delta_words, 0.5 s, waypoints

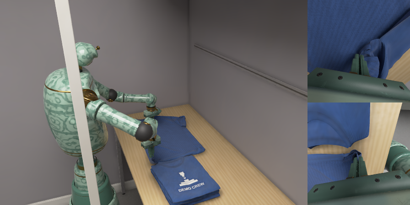R -57 988 1434, -1 100 0, -85 -1 -53, 3. L -60 1032 1909, -1 100 -1, -84 -1 -55, 2. Base. Camera 1072, -2 41 91, 100 4 0

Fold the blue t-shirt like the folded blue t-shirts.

R left 20 down 7 near 21 cw 3 tipright 1 close 3 L right 0 tipaway 0 close 2 B500500500
